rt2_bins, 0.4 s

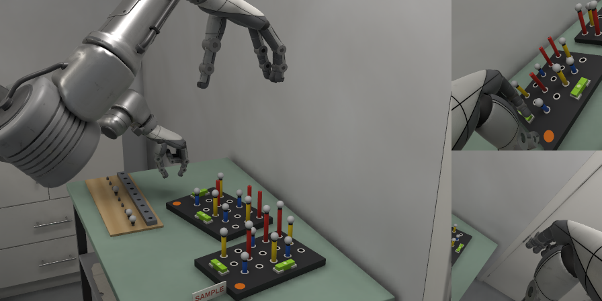R 538 -427 564, 0 0 -100, 100 0 0, 104, tips 9 -10 133, 25 112 135, 7 113 135, -11 113 131. L 637 229 124, 1 0 -100, -99 13 -1, 13, tips 15 -29 134, 16 -72 135, 7 -45 77, -11 -43 71. Base. Camera 148 -1282 792, 37 86 -36, 92 -40 0

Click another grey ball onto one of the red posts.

0 128 128 128 128 128 128 0 128 128 128 128 128 128 128 128 128 128 128 128 82 185 115 128 129 127 221 128 128 128 128 128 128 128 127 130 128 128 128 128 128 128
